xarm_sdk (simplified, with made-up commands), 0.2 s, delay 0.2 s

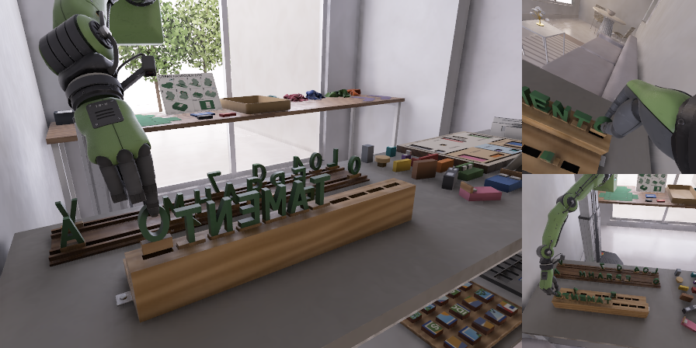R 36 -838 154, 17 3 -99, 14 -99 0, 2, tips 15 34 124, 16 58 125, 6 44 72, -10 40 64. Base. Camera 49 -1249 321, 30 90 -32, 94 -33 -3
arm.set_servo_cartesian([36.1, -838.1, 154.5, -179.8, -9.7, 8.2])
arm.set_gripper_position(19)
arm.move_thumb(15.0, 33.9, 124.3)
arm.move_index(15.8, 58.0, 125.4)
arm.move_middle(6.5, 44.1, 72.2)
arm.move_ring(-10.0, 40.1, 64.0)
base.move(0.0, 0.0, 0.0)

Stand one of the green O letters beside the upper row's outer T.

arm.set_servo_cartesian([36.0, -836.1, 152.2, -179.8, -9.2, 8.7])
arm.set_gripper_position(0)
arm.move_thumb(15.2, 36.1, 123.7)
arm.move_index(15.9, 56.0, 124.8)
arm.move_middle(6.4, 44.0, 72.0)
